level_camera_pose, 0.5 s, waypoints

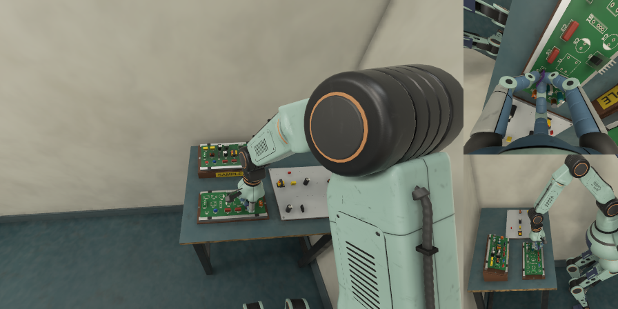R 65 640 339, 0 100 -7, -7 7 99, 2, tips 0 -10 147, 6 5 146, -7 5 147. Base. Camera 685, 0 73 69, 100 0 0
R516660335500600493493507599002t500500500i500500500m500500500 B500500500

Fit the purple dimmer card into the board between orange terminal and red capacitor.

R517662335500600493493507599000t499512494i491492494m507494495
